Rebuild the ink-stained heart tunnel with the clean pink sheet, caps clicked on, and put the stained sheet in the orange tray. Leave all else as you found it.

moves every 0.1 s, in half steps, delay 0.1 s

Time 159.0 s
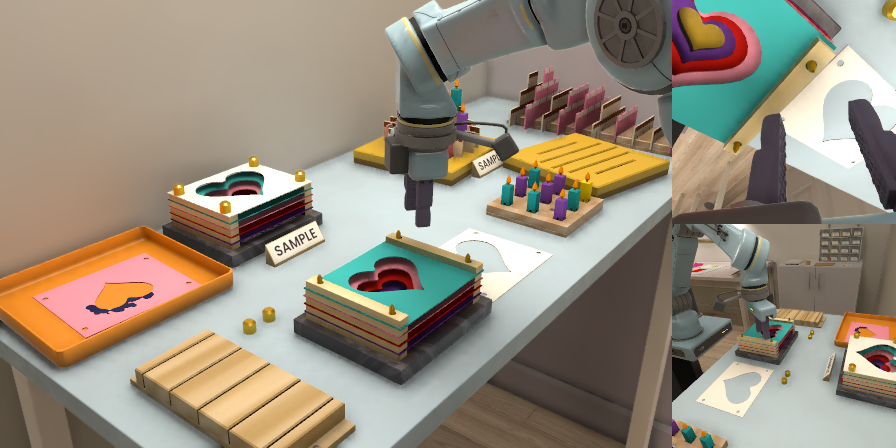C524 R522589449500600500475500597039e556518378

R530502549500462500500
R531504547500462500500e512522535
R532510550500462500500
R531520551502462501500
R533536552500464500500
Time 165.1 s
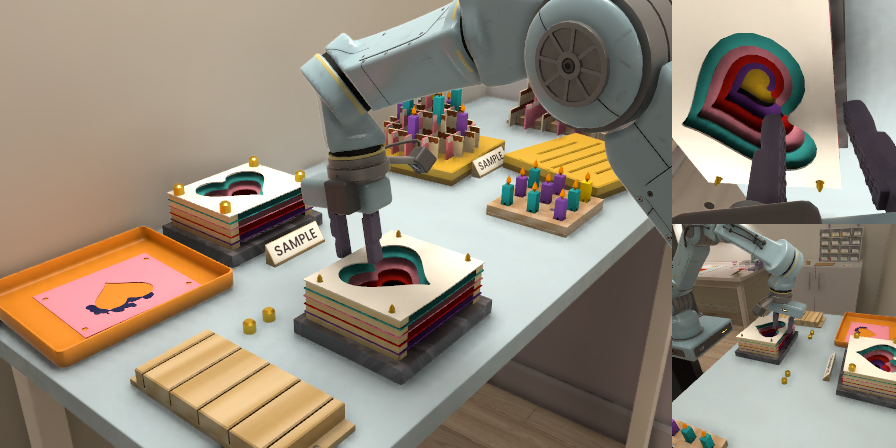C524 R505593435513598488426517564034e545523377

R418478488511500511500
R398504485512500513500
R400526485512500513500
R418558488509500510500
R443576492507500509500
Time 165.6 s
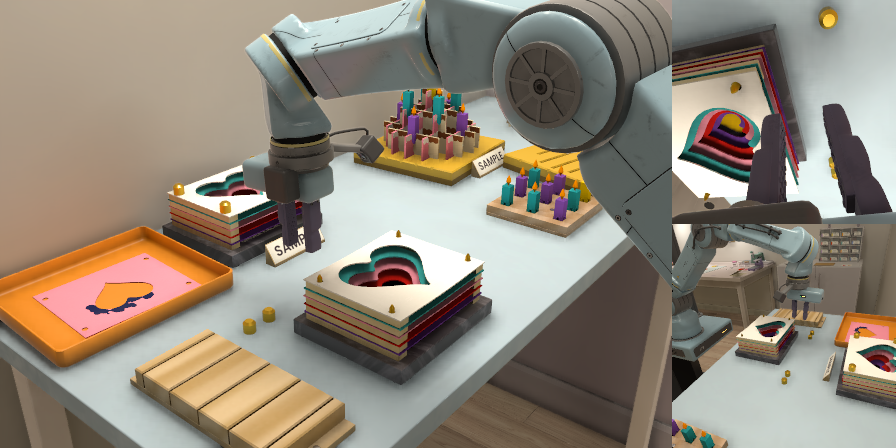C524 R483593432503600497424504565024e536529375

R471572497
R488554497
R498528499
R500510500
hold
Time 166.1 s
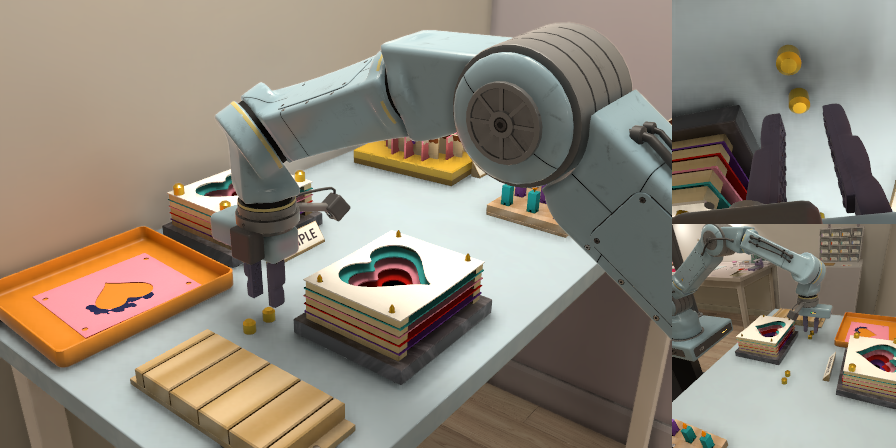C524 R477607431500600499425501566024e533533376

hold
R499508502
R500518504
R500526504
R499528502
R499520502
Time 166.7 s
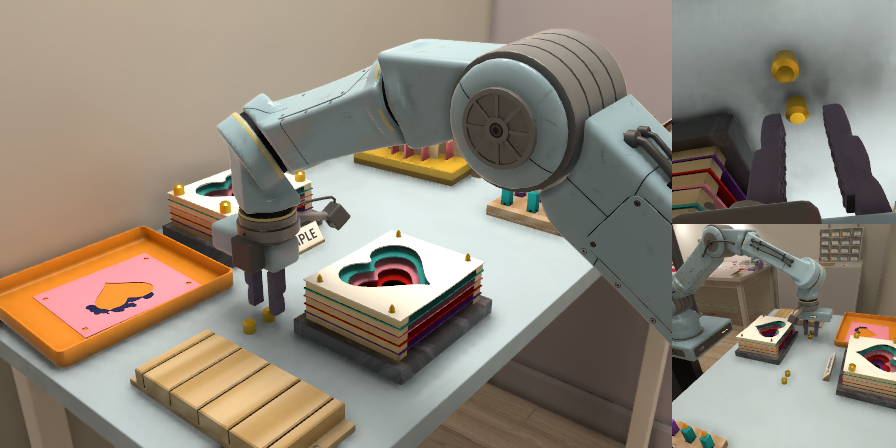C524 R477611432500600499424501566024e532535377

R499508502500500500476
hold
R497500501
hold
R500496500
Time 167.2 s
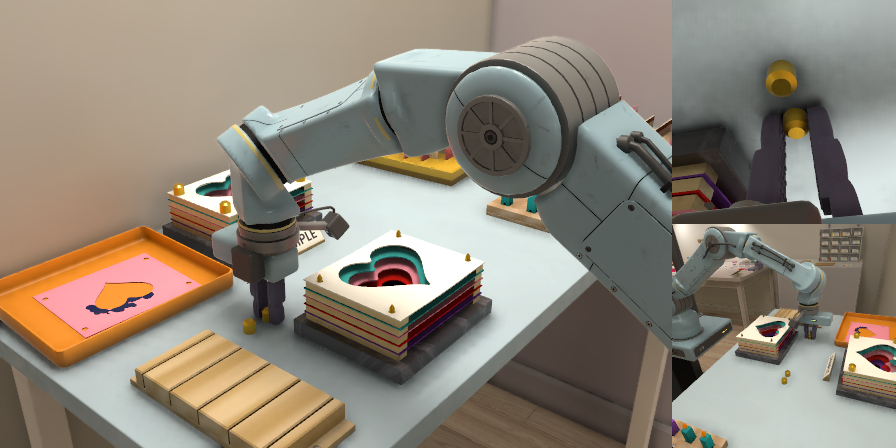C524 R476613432500600499424500565014e532536378

R501478498
R503456499
R509430495
R515412489e519460473
R531406478
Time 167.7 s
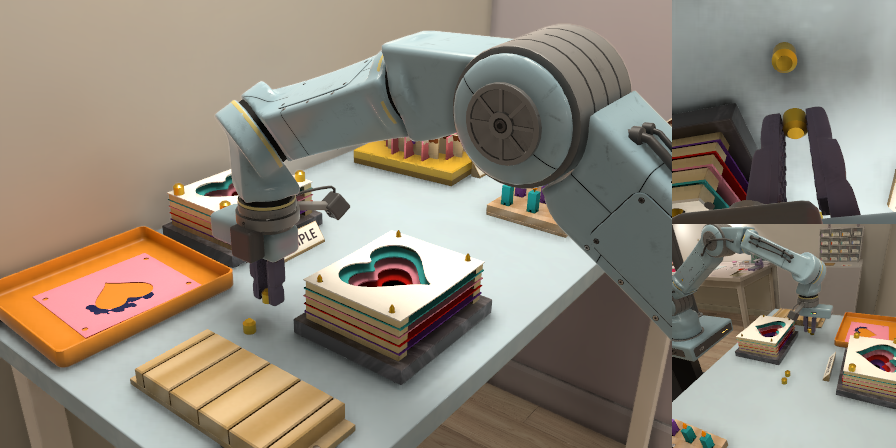C524 R478602431500600499424500565014e535529374

R544416466
R561438456
R574462446
R581482440
R584496437
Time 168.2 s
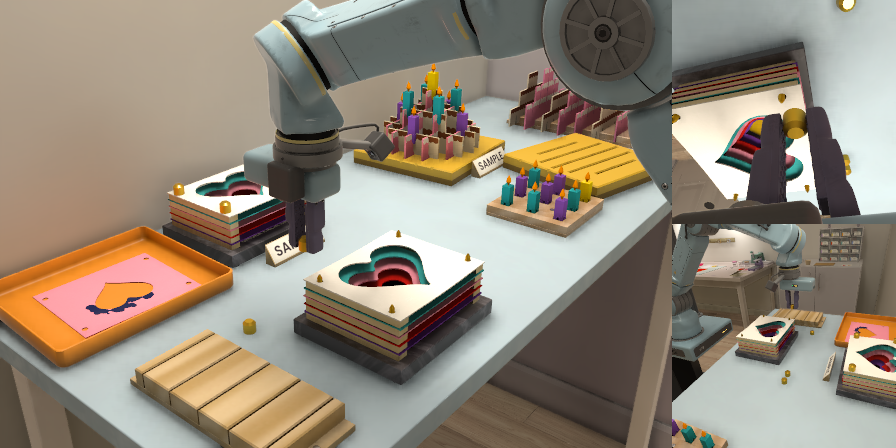C524 R493584420500600500424500565014e550510361

R580512442500500500500
R572524450
R546534467
R519538486
R503526497
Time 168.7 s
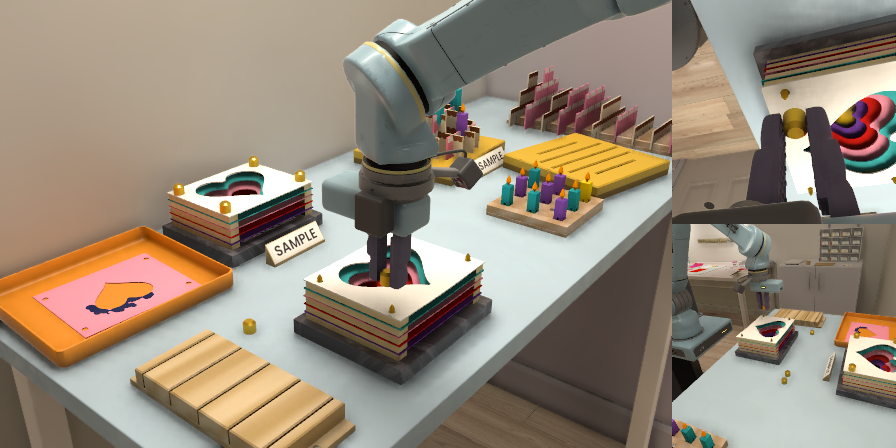C524 R510590407500600500424500565014e560503353

hold
hold
R500504500
R500508500
R500512500
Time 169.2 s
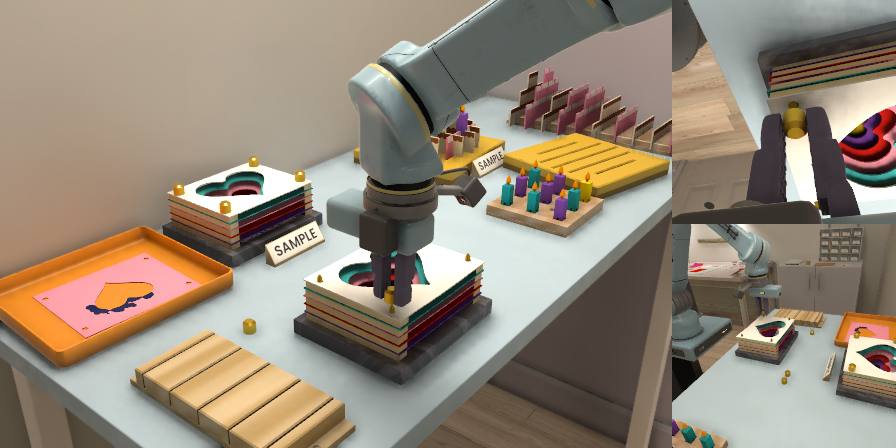C524 R511592407500600500424500565014e560503354

R500516500
R500520500
R500520500
R500524500
R500530500
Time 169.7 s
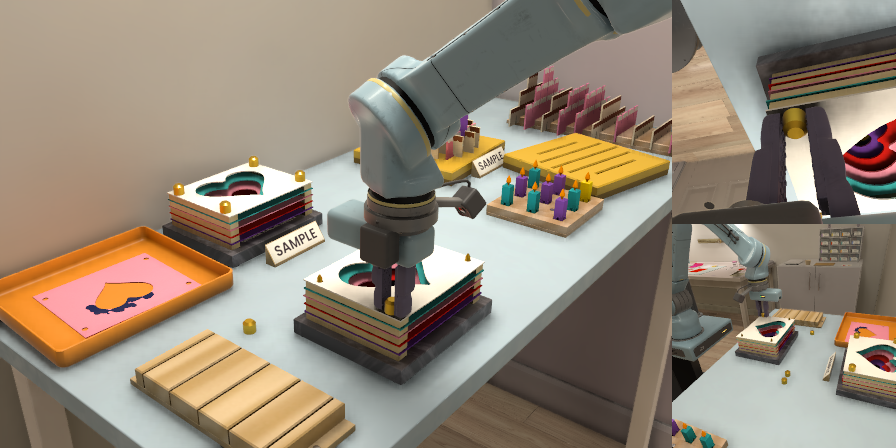C524 R511595407499600500424499565014e559503355

R500532500
hold
hold
R500516500
R500502500
R500498500
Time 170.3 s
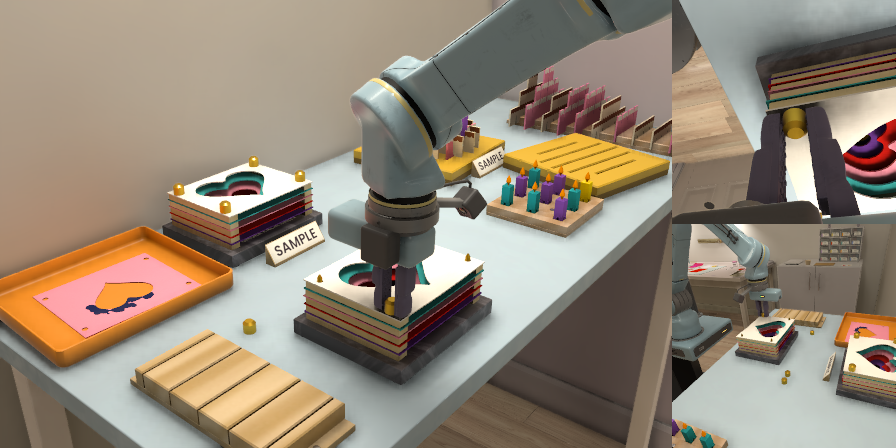C524 R511595407500600500424500565014e559504354

R500498500500500500510
hold
R500500500
R501500498
R503494499
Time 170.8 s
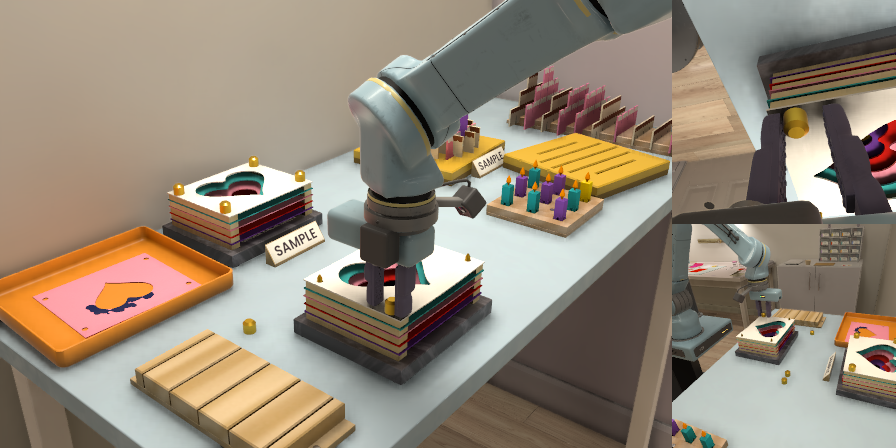C524 R511595407500600500424500565024e559503354

R501476498
R497454501
R477436510
R452432523e477510504
R425456536
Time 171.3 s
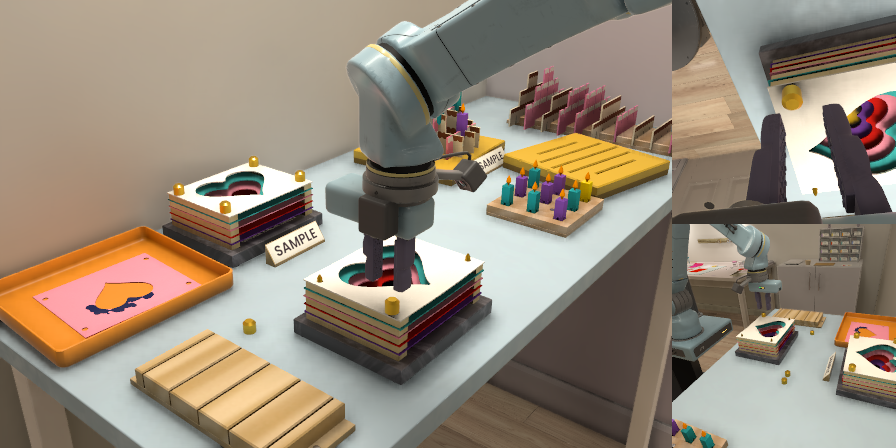C524 R508584409500600500424500565024e559503353

R408486545
R405510548
R403524547
R412546542
R425568536
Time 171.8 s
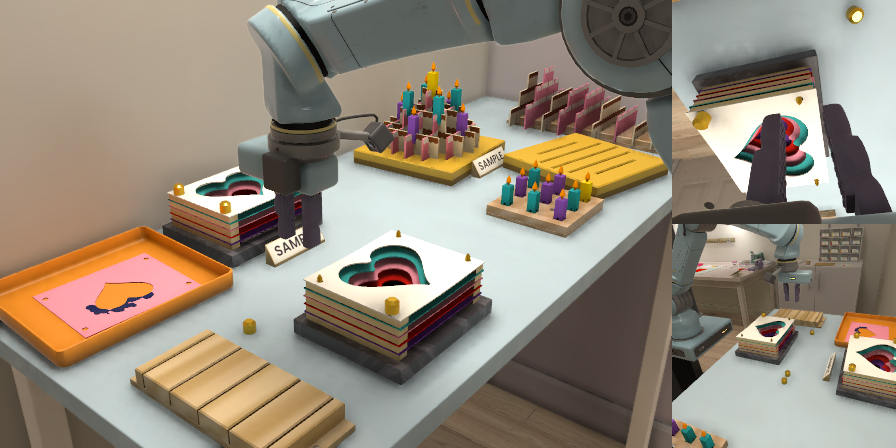C524 R483583420500600500424500565024e540520366

R444586527
R465594518
R484580508
R494558504
R500528500
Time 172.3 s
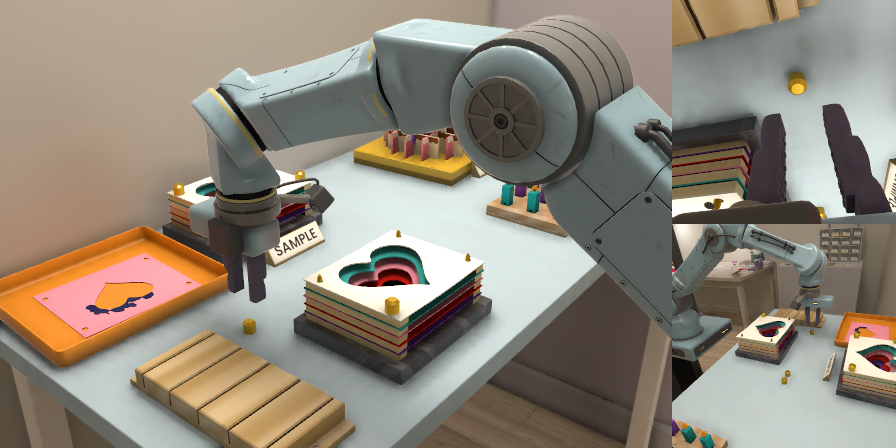C524 R472605426500600499424500565024e531532373

R500510500
hold
R500500500
R500502500
R500510500
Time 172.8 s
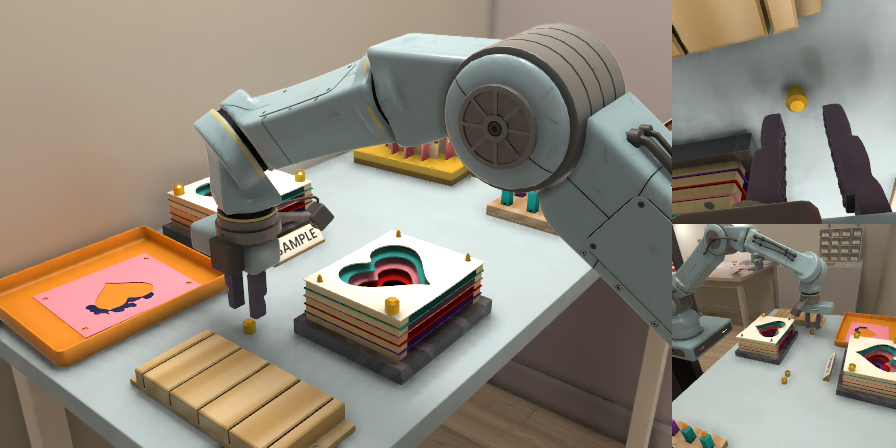C524 R472607426500600500424500565024e531532373

R498518499
R498526499
R499528502
R499520502
R497508501500500500476
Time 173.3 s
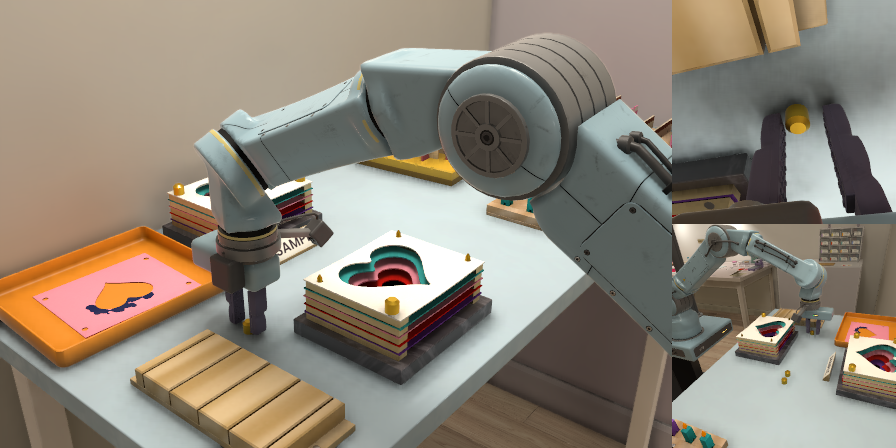C524 R472613426500600500424500565024e530535374

hold
R499500502
hold
R500496500
R500476500
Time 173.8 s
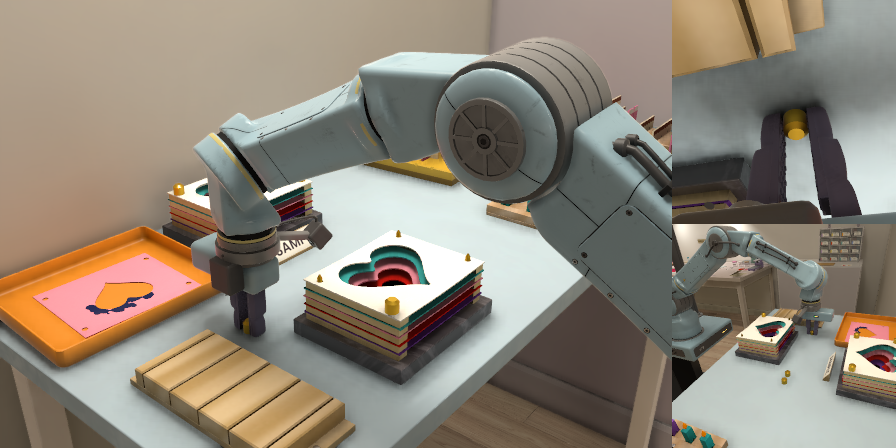C524 R472613426500600500424500565014e529535374

R500448500
R507420499
R514400497
R532398496e527456476
R552410493
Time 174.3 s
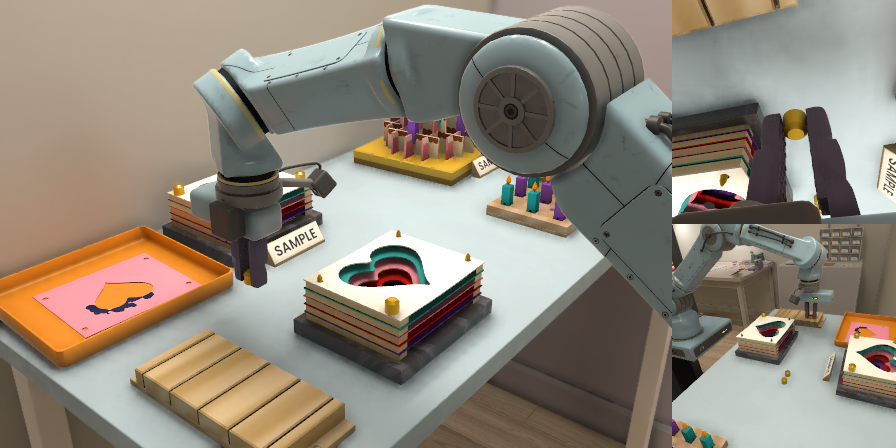C524 R475591426500600500424500565014e535527370

R576456488
R587502488
R562532491
R530540495
R506528500
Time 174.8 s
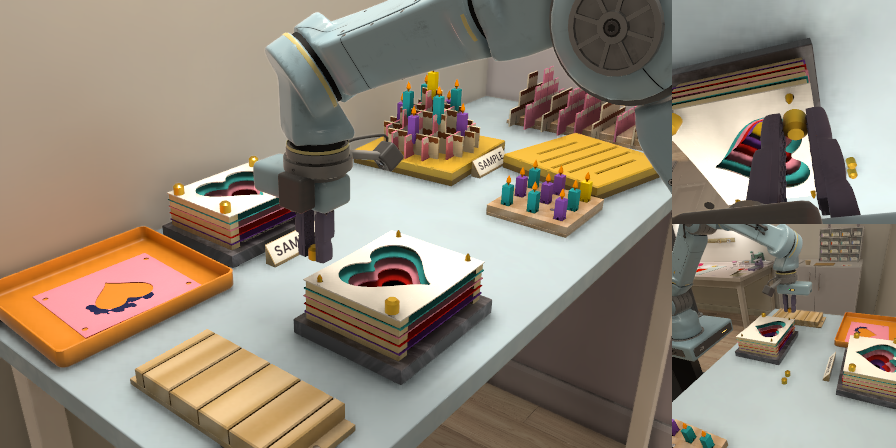C524 R492591423500600500424500565014e545516366

R502510501
hold
hold
R500504500
R500510500
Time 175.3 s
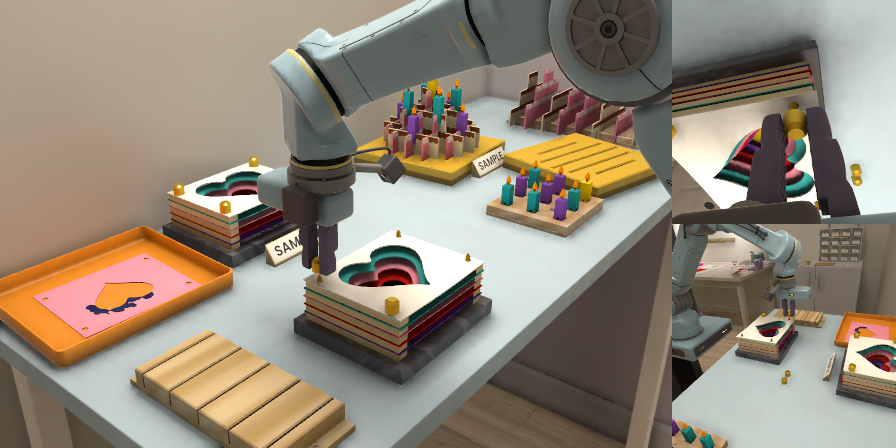C524 R492592423500600500424500565014e545516366

R500514500
R500516500
R500518500
R500520500
R500526500
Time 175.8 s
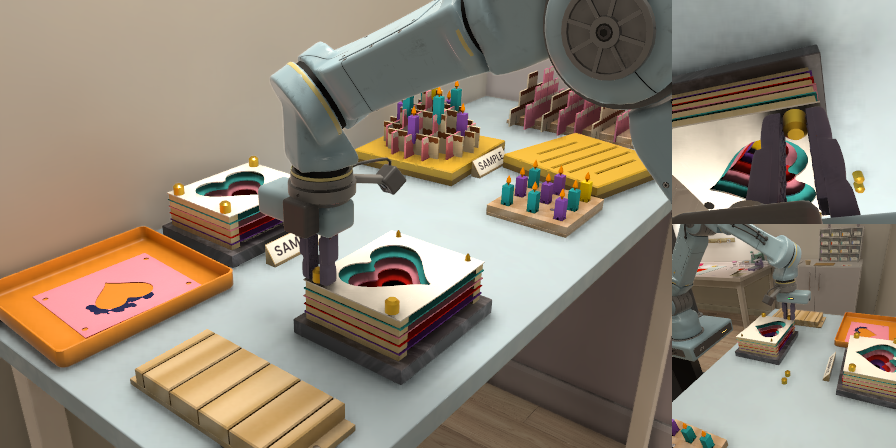C524 R492595423499600500424499565014e545516367

R500532500
R500534500
hold
hold
R500516500
R500502500
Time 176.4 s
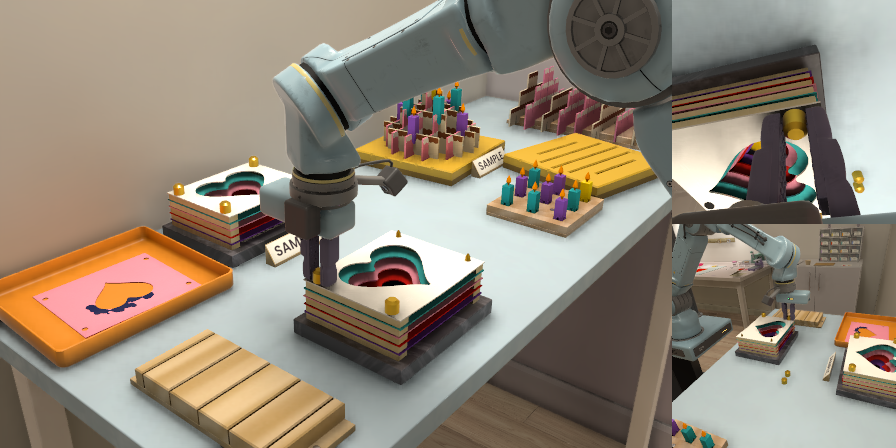C524 R492595423499600500424499565014e545516367

R500498500
R500498500500500500510
hold
R500500500
R501500498
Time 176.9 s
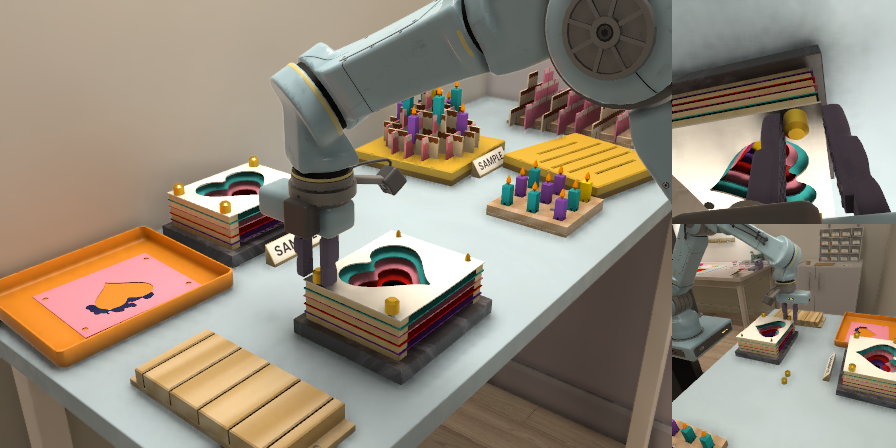C524 R492595423500600500424500565024e545516367

R503496499
R503476499
R502458505
R512448529
R526452558
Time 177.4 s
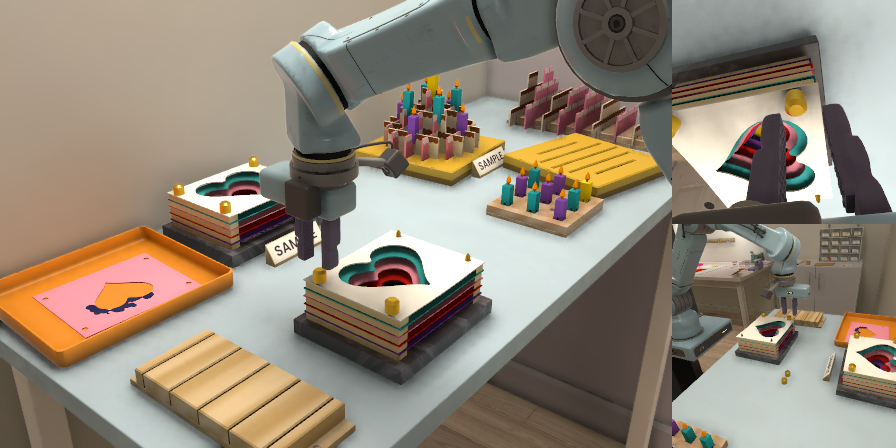C524 R493587425500600500424500565024e547515367

R537472580
R542492593
R544502598
R544502598
R544506598
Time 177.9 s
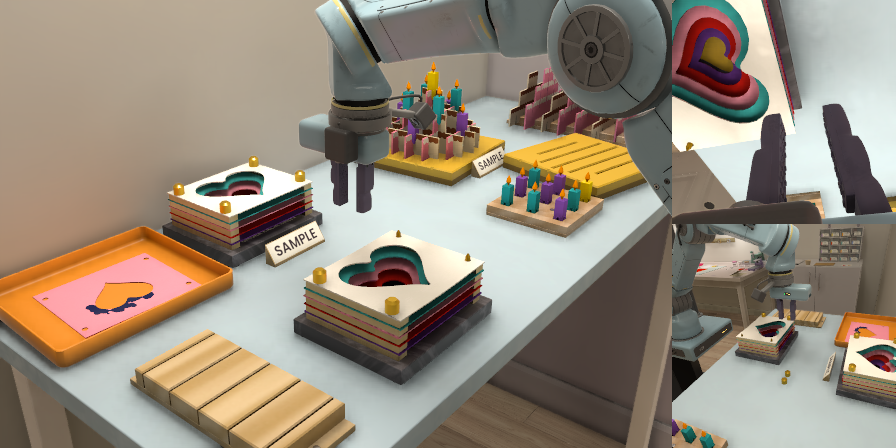C524 R505584450500600500424500565024e550524382

R544514598
R541532590
R536554577
R526574558
R516584539
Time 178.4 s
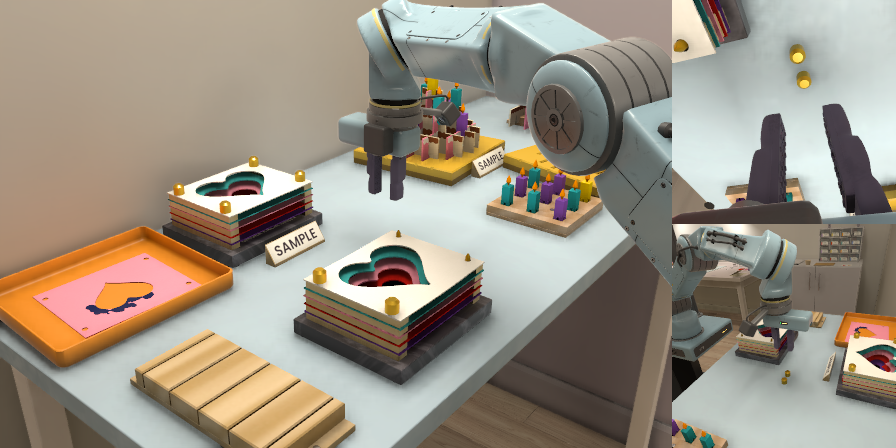C524 R515595472500600499424500565024e552543399

R508572518
R503554508
R500526500
R500508500
hold
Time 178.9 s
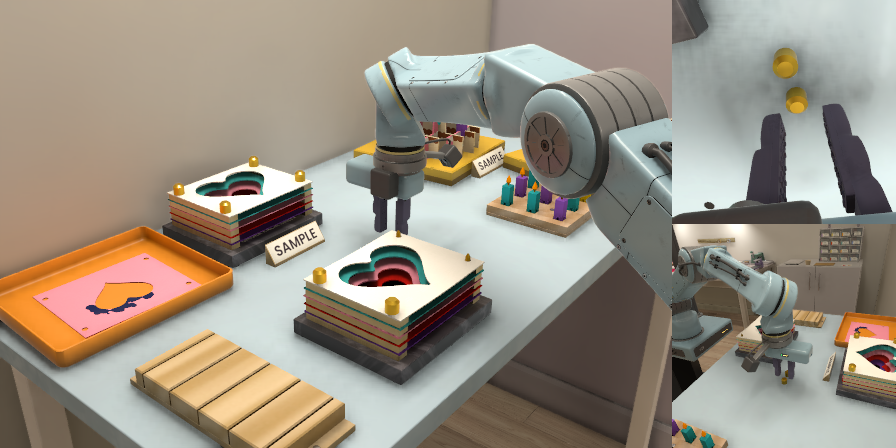C524 R516607475500600500424500565024e552547402

hold
R500508500
R498518499
R497528501
R499528502
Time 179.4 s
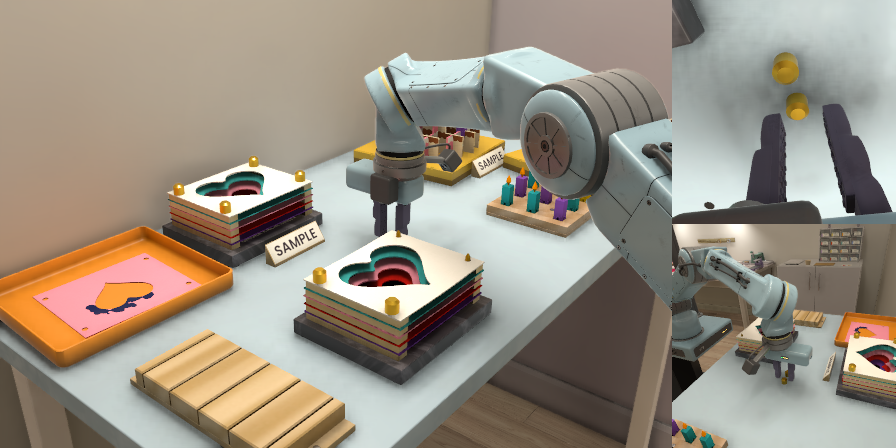C524 R516610475500600500424500565024e552548402

R500520500
R500508500501500498476
R497500501
R497500501500500500500
R499500502
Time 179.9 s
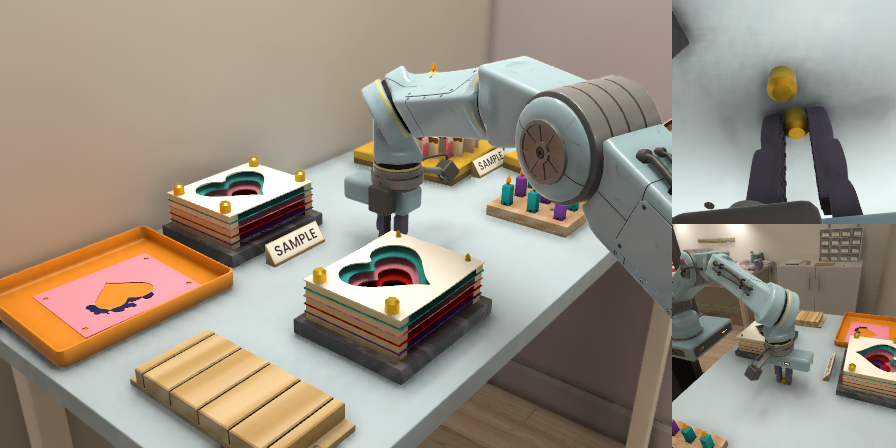C524 R516613475500600500424500565014e551549403

R500496500
R500478500
R502454496
R505428489
R508408480
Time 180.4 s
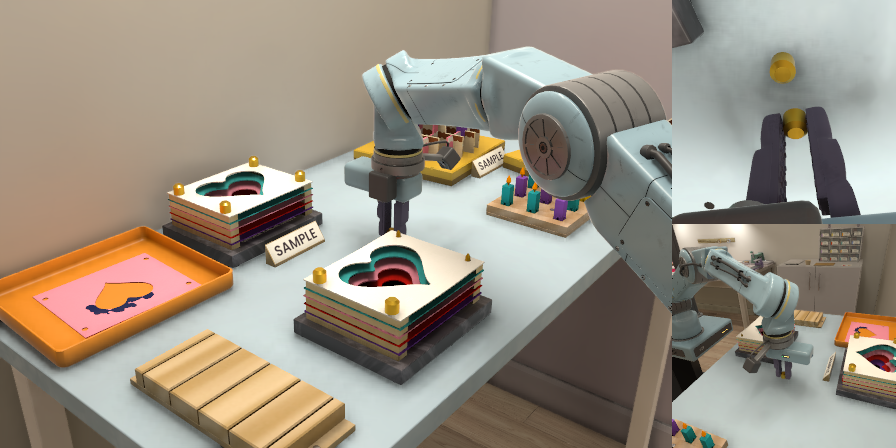C524 R516604474500600500424500565014e552545401

R518404462e508432458
R525416443
R531442429
R538466418
R541484411
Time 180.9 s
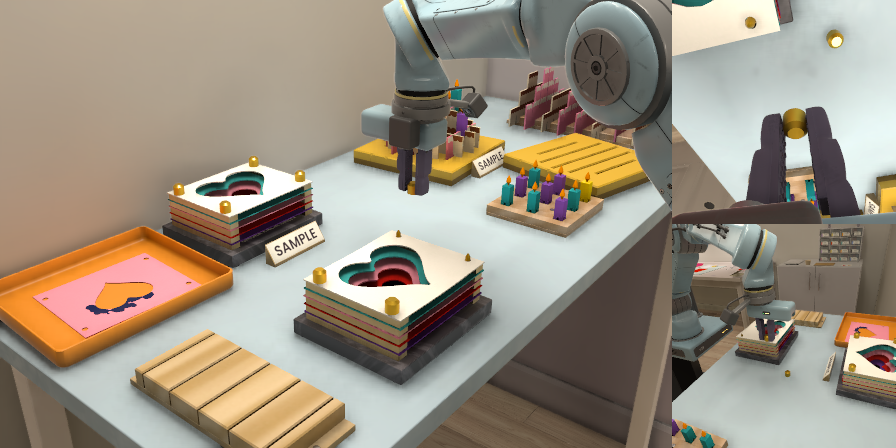C524 R523585458500600500424500565014e558522385

R543494405
R543508405
R538520412
R527532440
R514540471
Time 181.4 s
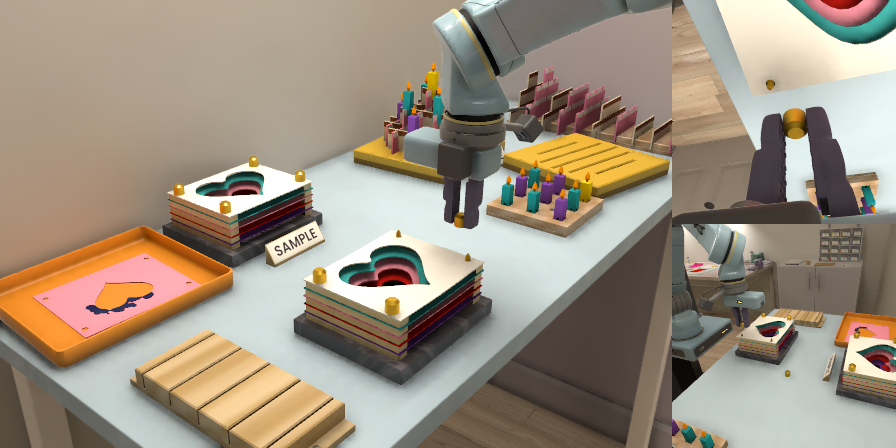C524 R533588435500600500424500565014e567506367

R505532493
hold
hold
hold
R500504500
R500508500
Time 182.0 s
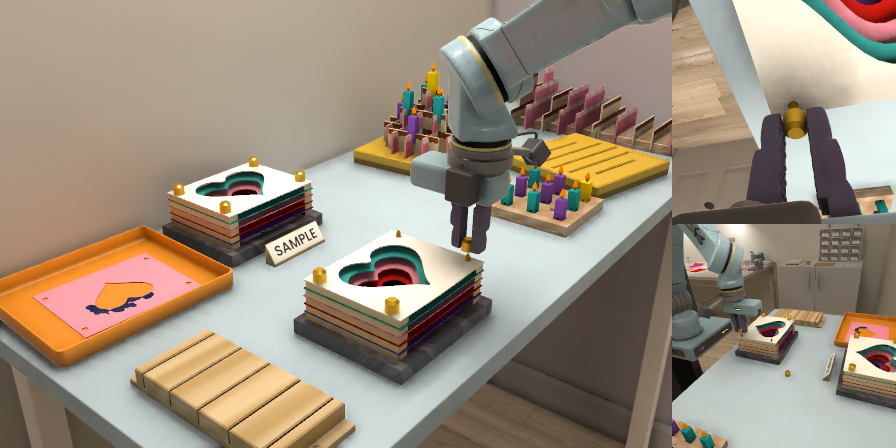C524 R534592435500600500424500565014e567507367

R500512500
R500516500
R500518500
R502520501
R500524500
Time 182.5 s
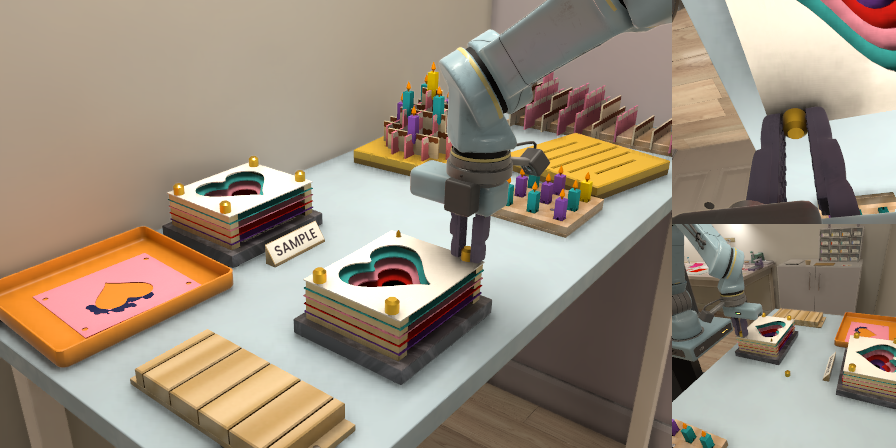C524 R534595434500600500424500565014e566507368

R500532500
R500532500
hold
hold
R500516500
R500502500
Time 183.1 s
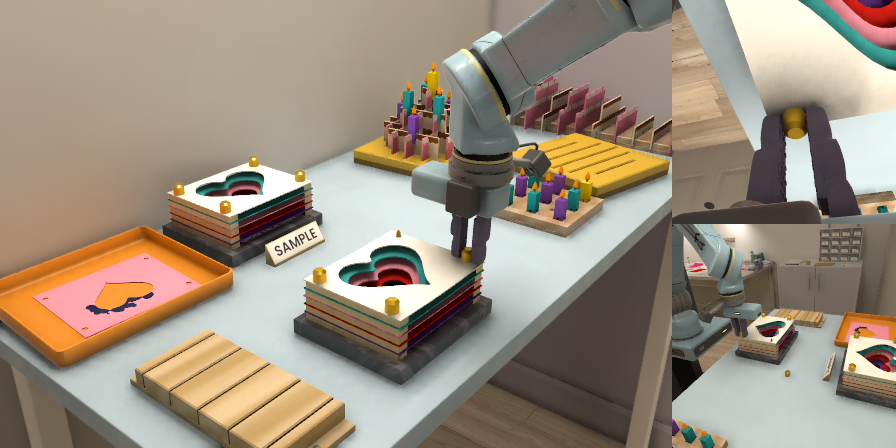C524 R534595435499600501424499565014e566507368

R500498500
R500498500498500499510
hold
R502500501
R503500499
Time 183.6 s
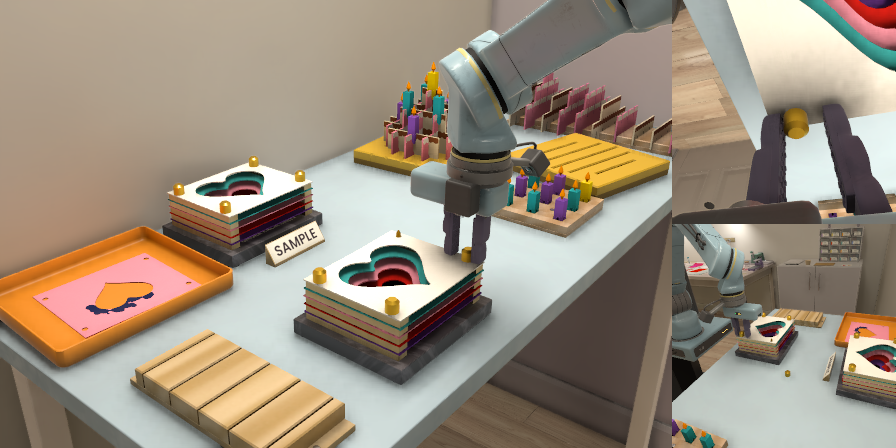C524 R534595434500600499424501565024e566507368

R503494499
R501476498
R497454503
R485436520
R472432543
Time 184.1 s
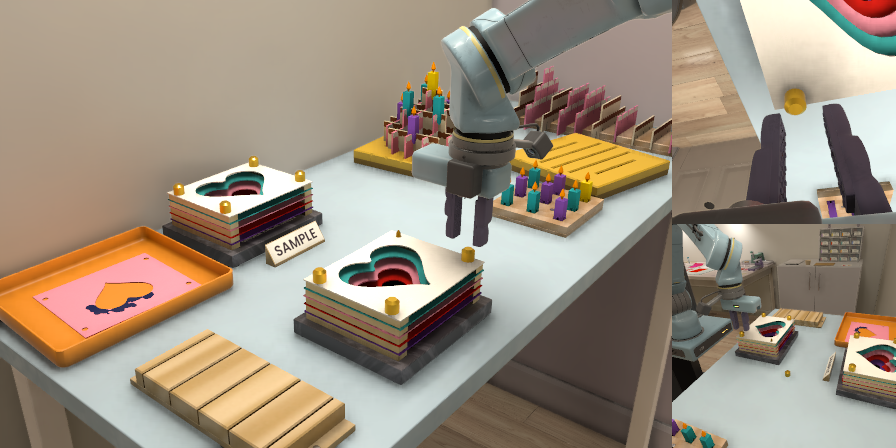C524 R533586436500600500424500565024e567506367

R456456566
R445486583
R440512590500500500500
R443528587
R448548580
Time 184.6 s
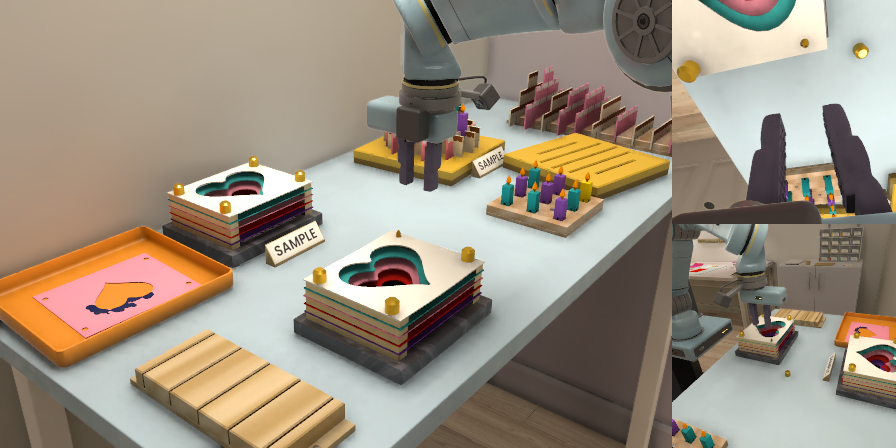C524 R519582457500600499424500565024e557523385

R454570570
R467588549
R478596534
R488582519e482538517
R495556507
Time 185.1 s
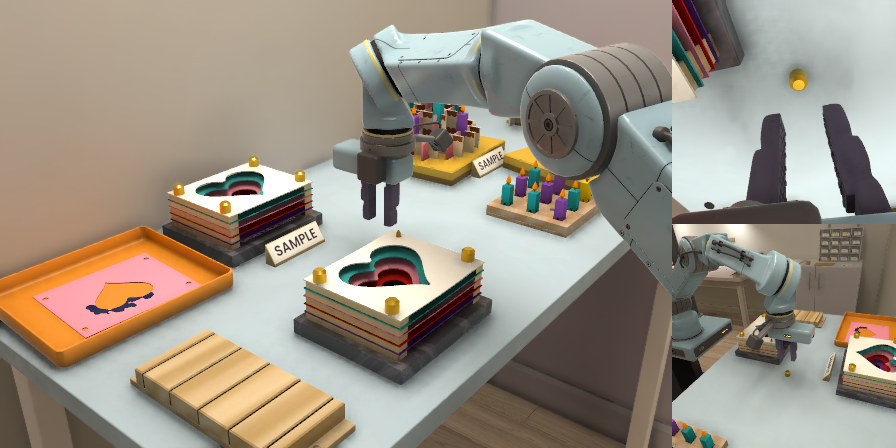C524 R511604469500600499424501565024e549542398

R500528500
hold
hold
hold
R500510500
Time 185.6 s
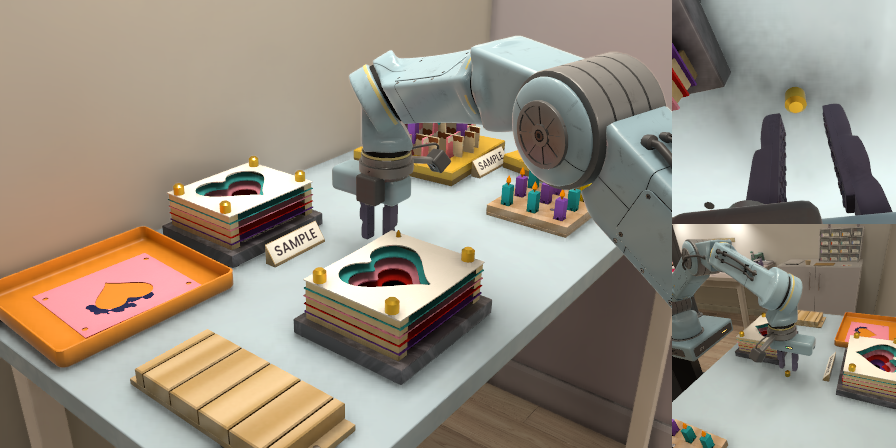C524 R511607469500600500424500565024e549543398

R500520500
R500528500
R500528500
R500518500
R500506500500500500476
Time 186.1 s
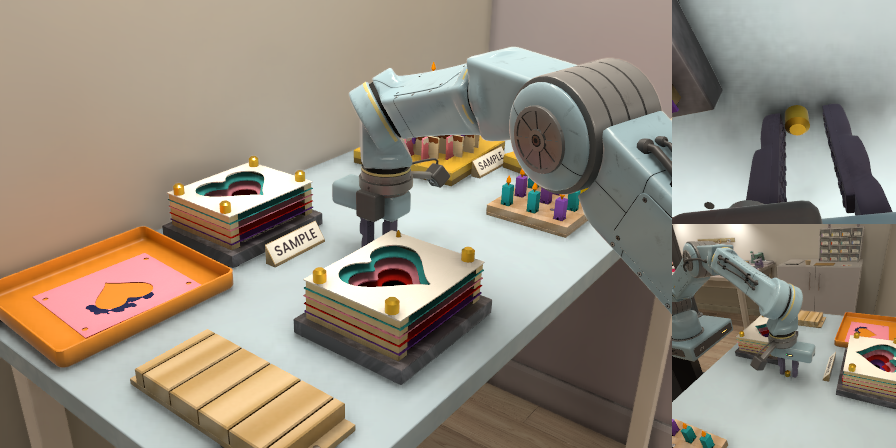C524 R511613469500600499424500565024e549544399

R497500501
hold
hold
R500496500
R500476500
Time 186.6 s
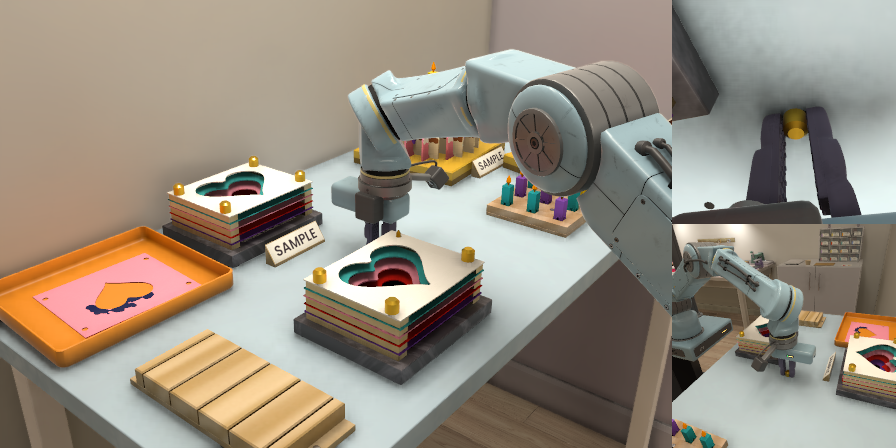C524 R511613470500600499424500565014e548545399

R500450500
R502420494
R503404486
R506398470
R510412454
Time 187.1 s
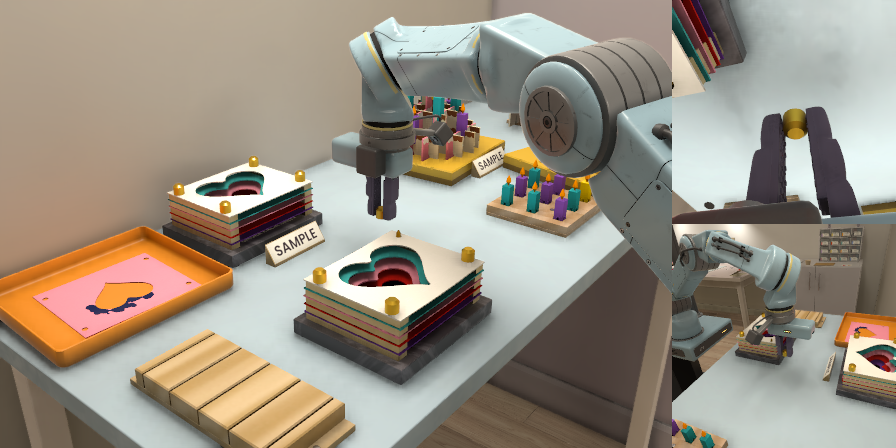C524 R512592466500600500424500565014e550536394

R513452441
R517494431
R515522437
R510534461
R502536484
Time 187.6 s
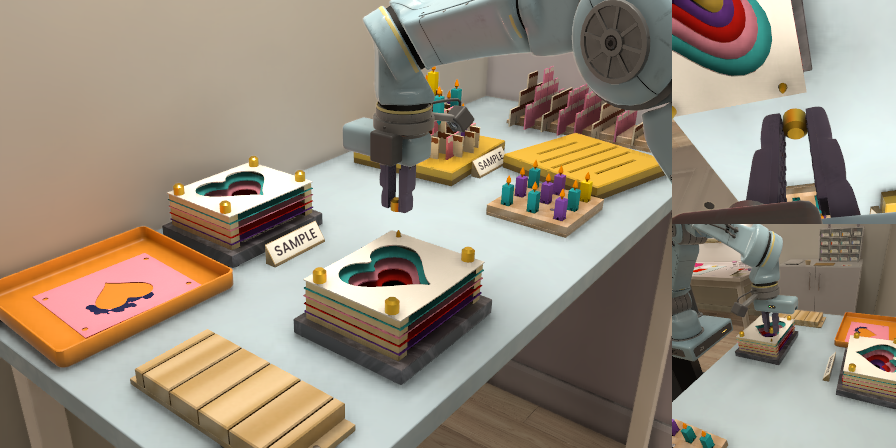C524 R515589451500600500424500565014e555521382

R500520496
R500504500
hold
hold
R500504500
R502510501
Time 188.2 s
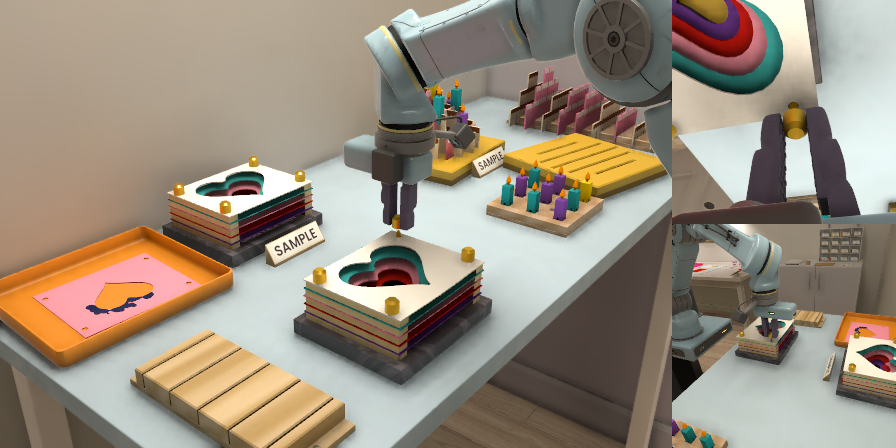C524 R515592451500600500424500565014e555521382

R502514501
R500516500
R498518499
R500520500
R499524502
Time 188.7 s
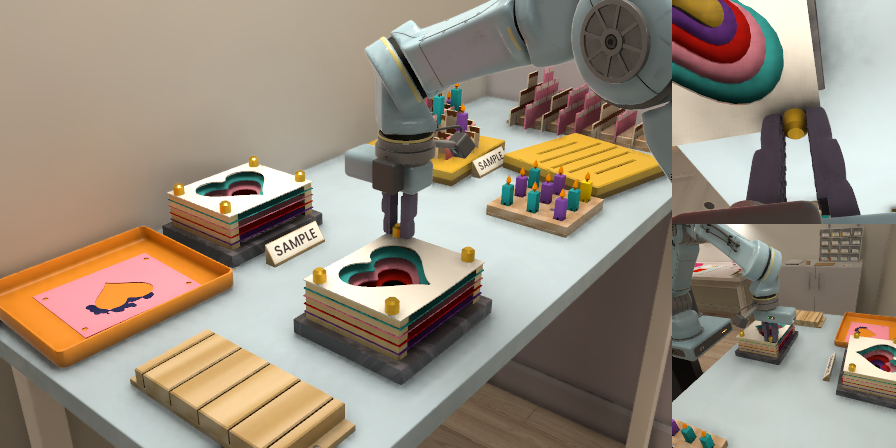C524 R516595451500600500424500565014e555521382

R499532502
hold
hold
R499516502
R499502502
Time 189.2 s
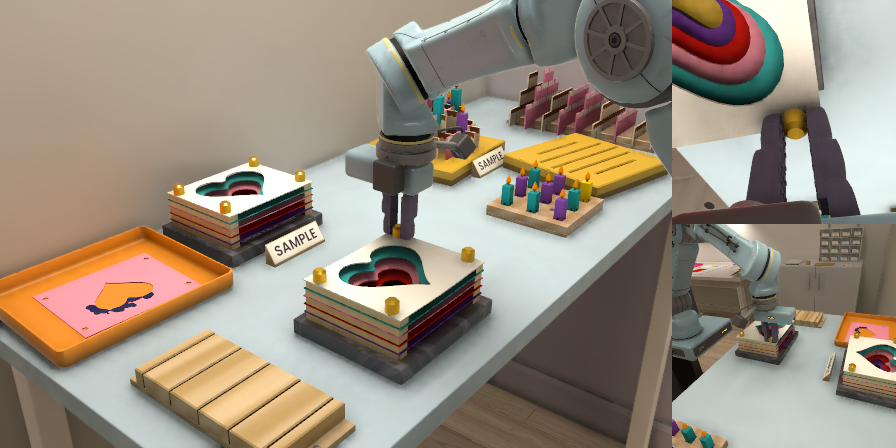C524 R516595451500600500424500565014e555521382

R499498502
R499498502502500501510
R500500500
R503500499
hold
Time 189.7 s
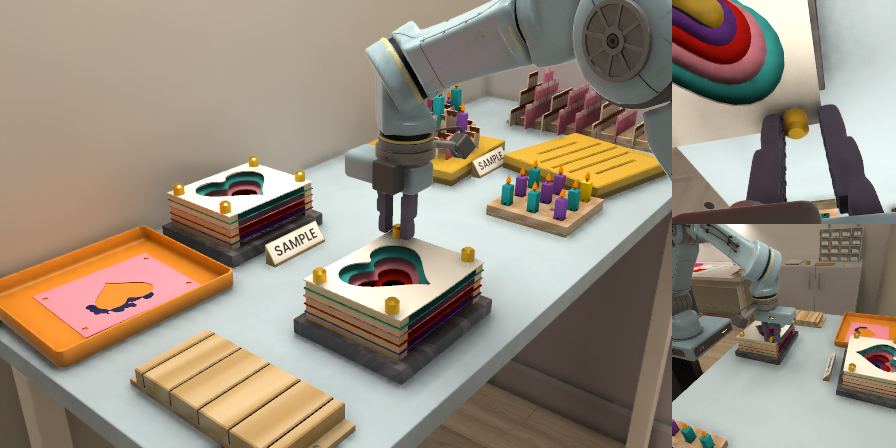C524 R516595450500600500424500565024e555521382

R503496499
R501478498
R503458499500500500536
R514436502
R531424504e517482485
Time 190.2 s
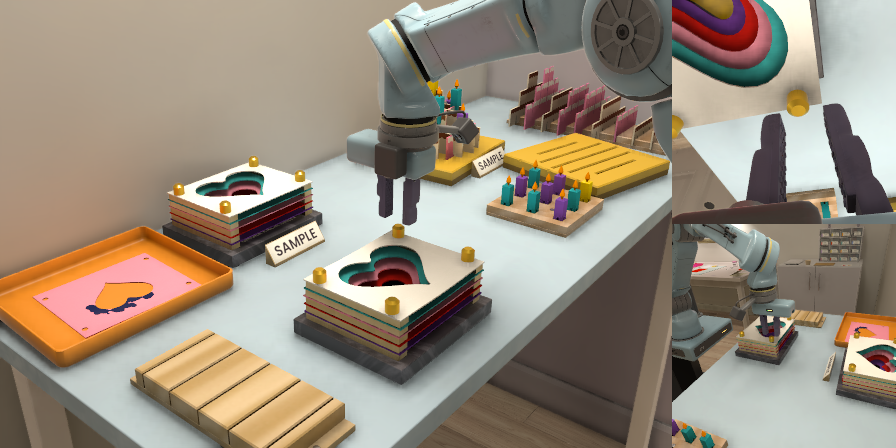C524 R517587450500600500424500565033e557519380

R556428506e526476483
R571452505
R567470506
R546482504
R525492502
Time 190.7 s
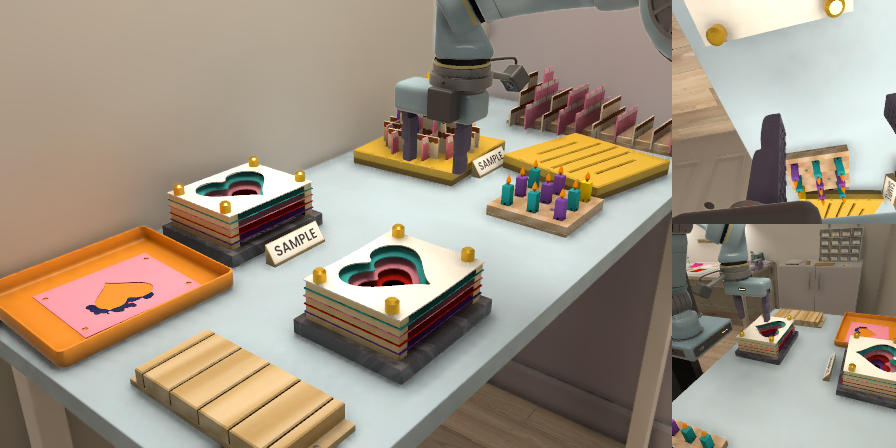C524 R533574452500600500424500565060e565513377

hold
hold
hold
hold
hold
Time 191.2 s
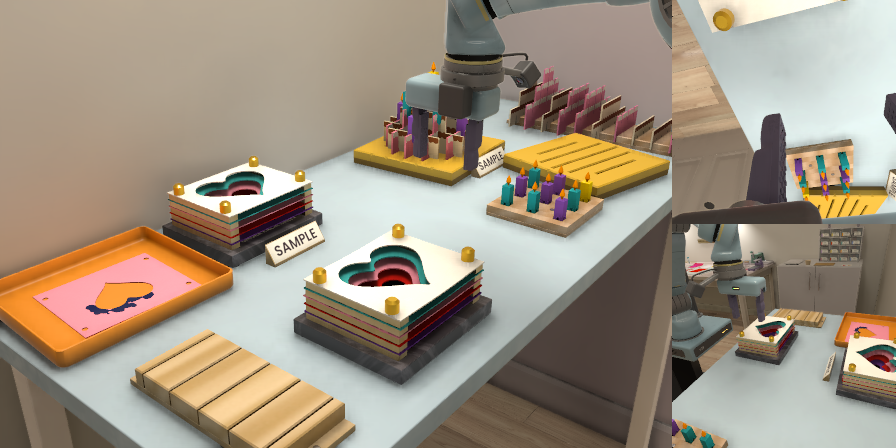C524 R534574452500600500424500565060e565513376

hold
hold
hold
hold
hold
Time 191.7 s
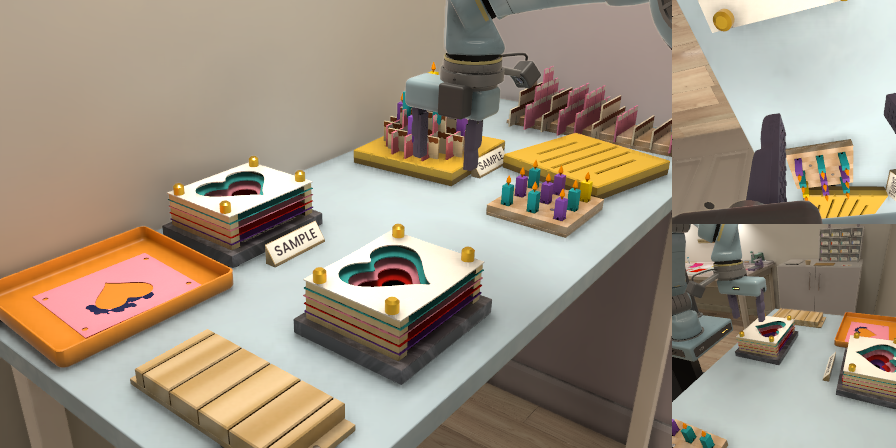C524 R534574452500600500424500565060e565513376

done
